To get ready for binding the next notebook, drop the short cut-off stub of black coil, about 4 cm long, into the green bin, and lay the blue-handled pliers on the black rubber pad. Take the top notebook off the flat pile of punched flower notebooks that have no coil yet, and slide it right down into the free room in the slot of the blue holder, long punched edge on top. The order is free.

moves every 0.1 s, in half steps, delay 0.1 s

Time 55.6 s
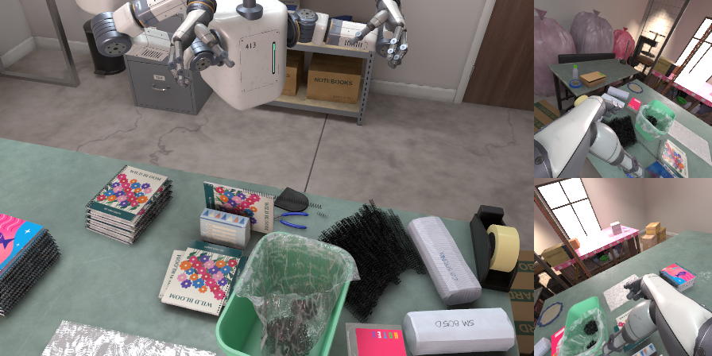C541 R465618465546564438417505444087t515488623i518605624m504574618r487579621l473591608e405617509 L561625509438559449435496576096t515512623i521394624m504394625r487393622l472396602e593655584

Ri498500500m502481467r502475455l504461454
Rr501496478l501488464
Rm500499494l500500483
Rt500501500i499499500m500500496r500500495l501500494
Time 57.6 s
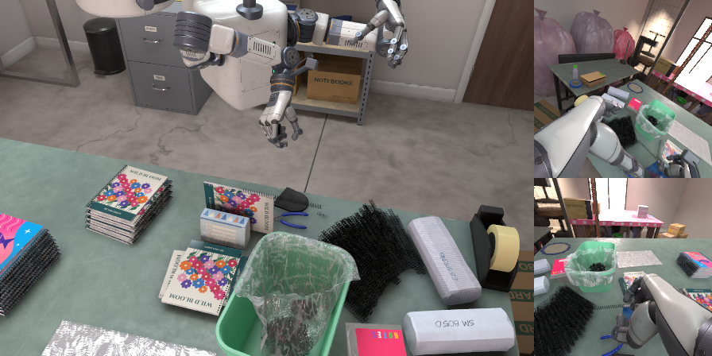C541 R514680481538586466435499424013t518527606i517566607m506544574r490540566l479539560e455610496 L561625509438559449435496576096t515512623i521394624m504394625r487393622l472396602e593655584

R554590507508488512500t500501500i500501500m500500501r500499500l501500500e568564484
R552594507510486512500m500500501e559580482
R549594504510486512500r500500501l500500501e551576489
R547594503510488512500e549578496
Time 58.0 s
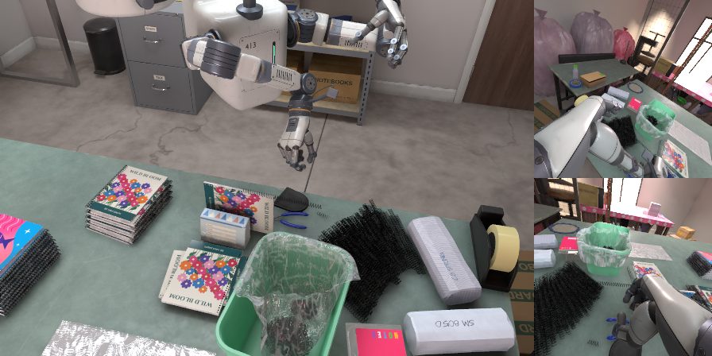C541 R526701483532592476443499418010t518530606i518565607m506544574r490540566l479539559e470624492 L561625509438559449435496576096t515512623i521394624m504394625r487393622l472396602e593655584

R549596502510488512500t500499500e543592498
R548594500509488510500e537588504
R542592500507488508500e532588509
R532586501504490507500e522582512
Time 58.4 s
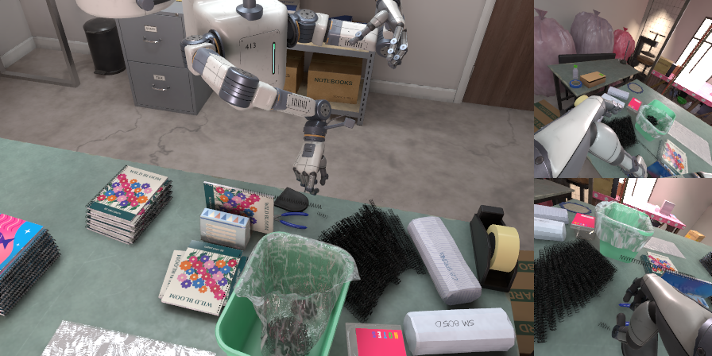C541 R536722484526595485450500413012t518528606i518566607m506544574r490540566l479539559e480642492 L561626509438559449435496576096t515512623i521394624m504394625r487393622l472396602e593655584

R521580500504494505500e517576514
R508570500e503566511
R502550499
R500520500
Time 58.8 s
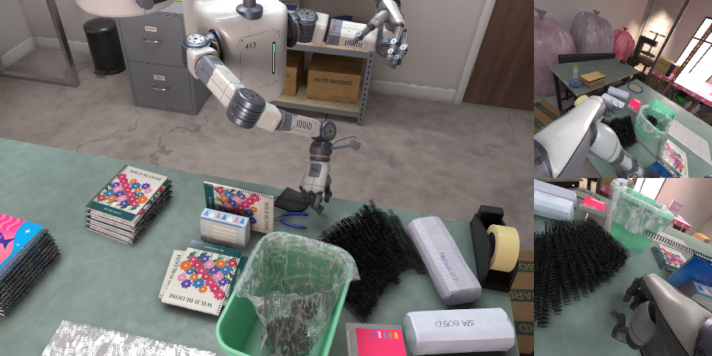C541 R539739484522597488453500411012t518528606i518566607m506544574r490540566l479539559e484659495 L561625509438559449435496576096t515512623i521394624m504394625r487393622l472396602e593655584

hold
hold
R499500498
R498510501
R498522501500498500500
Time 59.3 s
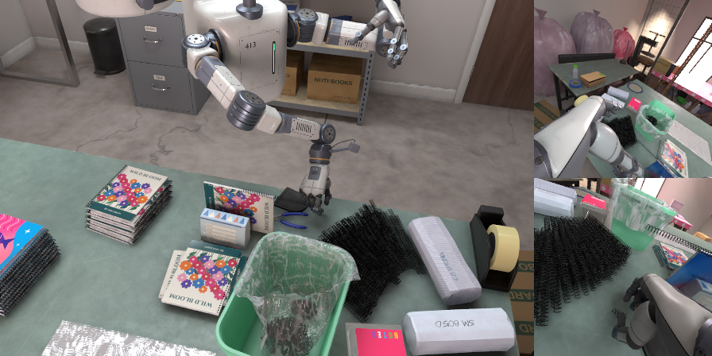C541 R540740484523597488454500411012t518528606i518566607m506544574r490540566l479539559e484661495 L561625509438559449435496576096t515512623i521394624m504394625r487393622l472396602e593655584

R499526502
R498524501
R499520502
R500516500
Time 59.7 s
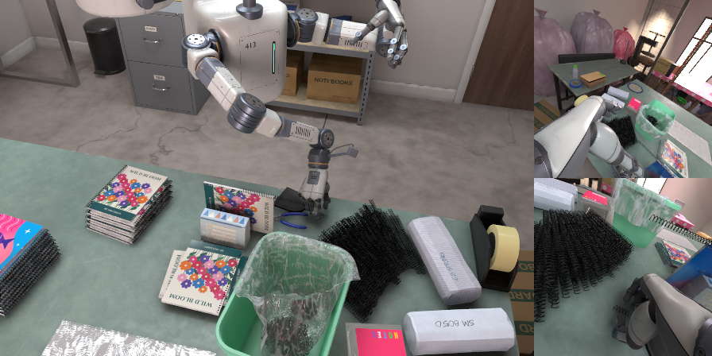C541 R539745484523597488454500411012t518528606i518566607m506544574r490540566l479539559e484664496 L561625509438559449435496576096t515512623i521394624m504394625r487393622l472396602e593655584

R500514500
R500514500
hold
hold
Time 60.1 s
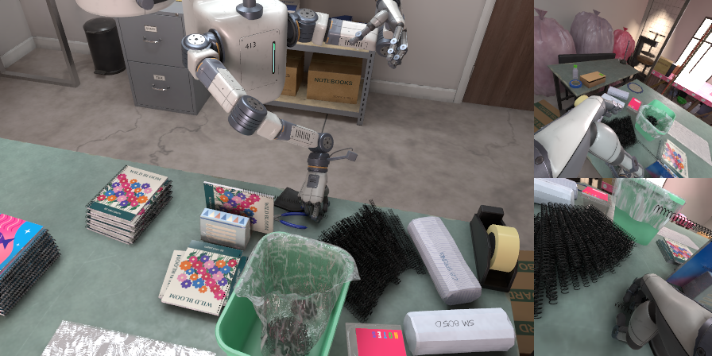C541 R539748485523597488454500411012t518528606i518566607m506544574r490540566l479539559e485666497 L561625509438559449435496576096t515512623i521394624m504394625r487393622l472396602e593655584

Rt500504501i500495501
hold
hold
Rt500502500i501495500
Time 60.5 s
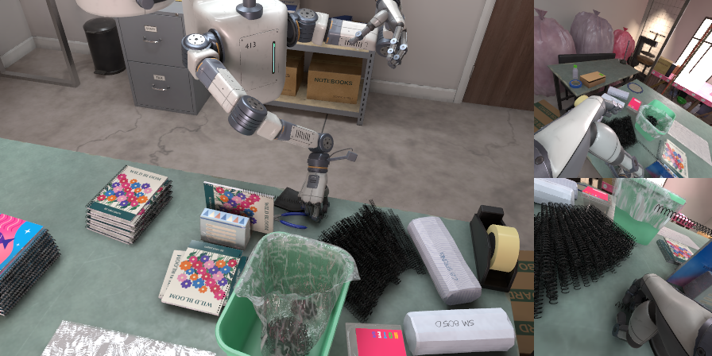C541 R539748485523596488454500411007t518531606i518562608m506544574r490540566l479539559e485666497 L561625509438559449435496576096t515512623i521394624m504394625r487393622l472396602e593655584

Rt500502500i501494500
hold
Rt500503500i501495500
Rt500499500i500499499
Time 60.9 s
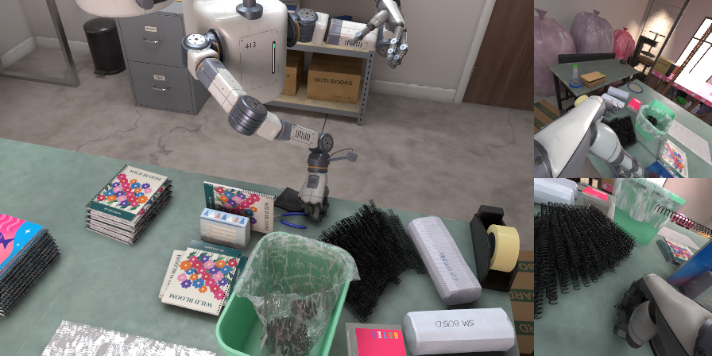C541 R539748484523596488454500411003t518533606i519557608m506544574r490540566l479539559e485666497 L561625509438559449435496576096t515512623i521394624m504394625r487393622l472396602e593655584

Rt500501499i500497498m500500498r500500499l500500499
Rt500503498i500496497m500500497r500500497l501500497
Rm500500497
Ri501496499m500500497r500500497
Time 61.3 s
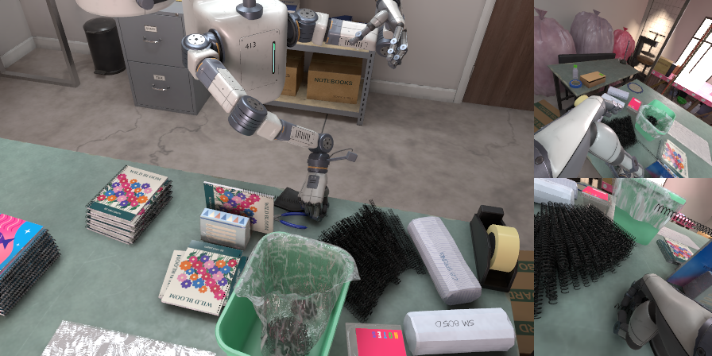C541 R539749484523597488454500411001t518534606i519556607m506544572r490540564l479539558e485666497 L561625509438559449435496576096t515512623i521394624m504394625r487393622l472396602e593655584

R500500500t500501500i501498500m500500497r500500497l500500498
R500492500m500500497l500500498
R500480500m500500497r500501498l500501498
R502466499i500497498
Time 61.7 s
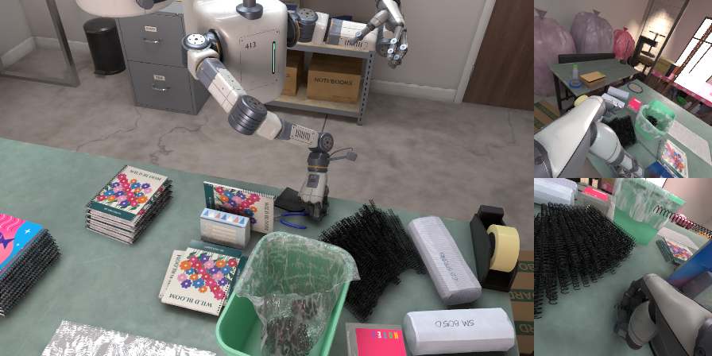C541 R539747485523597488454500411001t518534606i519556608m506544569r490540561l479539555e485666497 L561625509438559449435496576096t515512623i521394624m504394625r487393622l472396602e593655584

R504454499
R506442498
R508442498
R504464499
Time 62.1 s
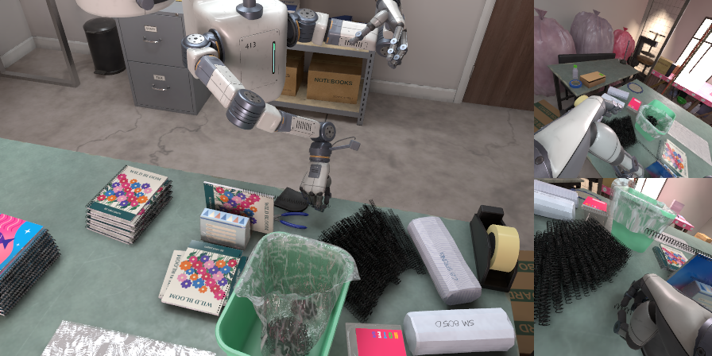C541 R540737484523596488454500411001t518534606i519556608m506544567r490541560l479540554e484660495 L561625509438559449435496576096t515512623i521394624m504394625r487393622l472396602e593655584

R502488499
hold
hold
R497458497497504497500
R494414493494508493500
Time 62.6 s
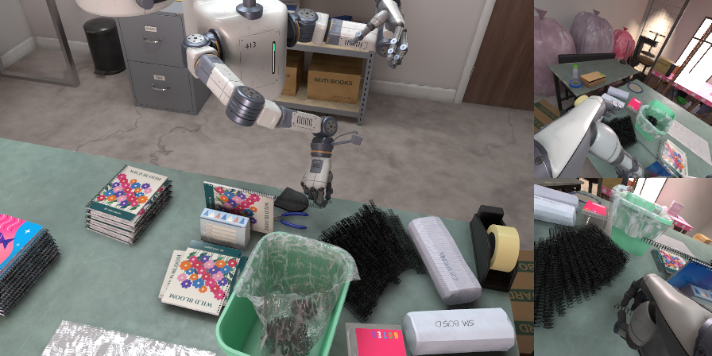C541 R540734484523597488454500411001t518534606i519556608m506544567r490541560l479540554e484657494 L561625509438559449435496576096t515512623i521394624m504394625r487393622l472396602e593655584

R493396492493508492500
R491398490493508492500
R492400488493510492500t500503498r500501499
R492400486493510490500i500496498m500500499l500501499
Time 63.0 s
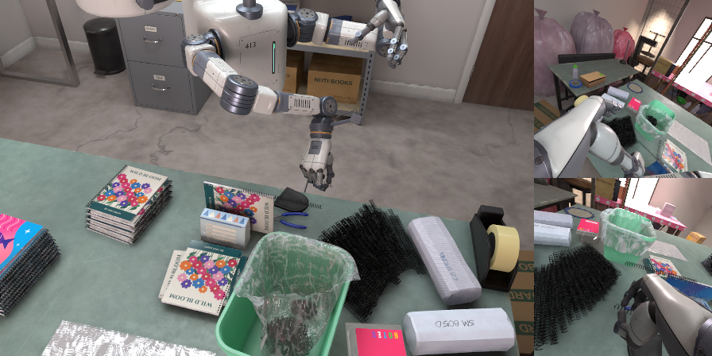C541 R539714482528594482449499414001t518534606i519556608m506544567r490541560l479540554e480646491 L561625509437559449435496576096t515512623i521394624m504394625r487393622l472396602e593655584

R488408474493512490500m500501498r500501498
R483414457493512490500l500501498
R477432438491512490500t500502499i501497499r499501498
R473452423490512488500t500501499r499500500l501500500
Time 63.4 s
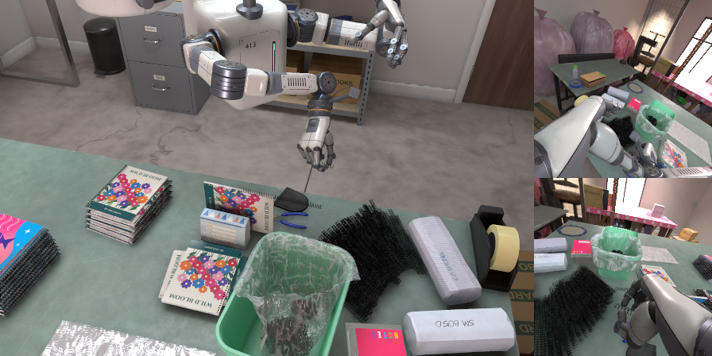C541 R537693476533591474442498419001t518534606i519556608m506545565r490542559l478541553e473635489 L561625509437559449435496576096t515512623i521394624m504394625r487393622l472396602e593655584

R469474411490512488500m500499502r500500501
R470490407491512490500l500499502
R470498407493510490500r500500502
R469502405493510490500
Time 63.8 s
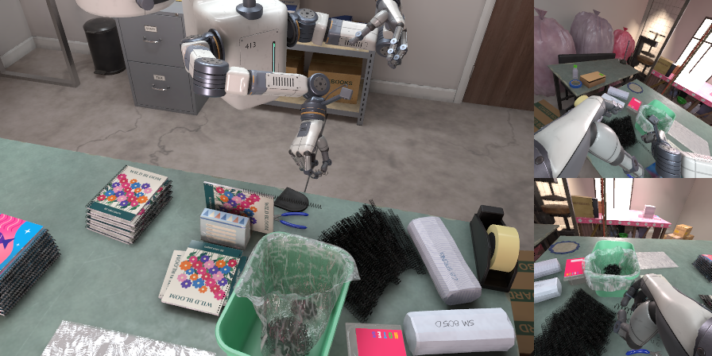C541 R531686457538586465435498424001t518534606i519556608m506544567r490542559l479541553e464633487 L561625509438559449435496576096t515512623i521394624m504394625r487393622l472396602e593655584

R469504403491510490500
R469504405491510492500t500502499i500496498r500500499
R469502403493512490500m500500499l501500499
R469502405493510490500t500503499m500501498r500501498l501501498
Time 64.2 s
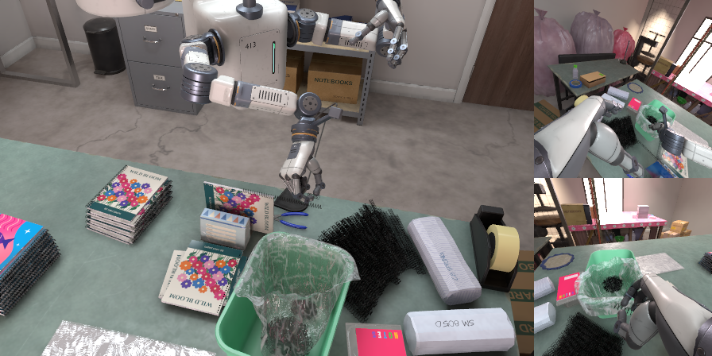C541 R524686436540581457429498430001t518534606i519556608m506544567r490542560l478540554e457636485 L561625509438559449435496576096t515512623i521394624m504394625r487393622l472396602e593655584

R471504411493508492500i501495497r500501498
R472504414494508493500m500501498r500501498l500501498
R476504421t500505498i501494497m500500498r500501498
R480504433498502499500m500500498
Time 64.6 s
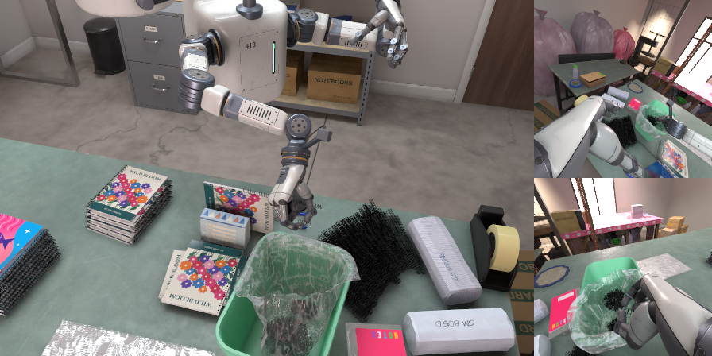C541 R517687415542576451424500435001t518534606i519556608m506545565r490543558l479541552e456640484 L561625509438559449435496576096t515512623i521394624m504394625r487393622l472396602e593655584

R489502462
hold
Rt501504498i501495498
Rt501502499i501497499m500500501r500499500
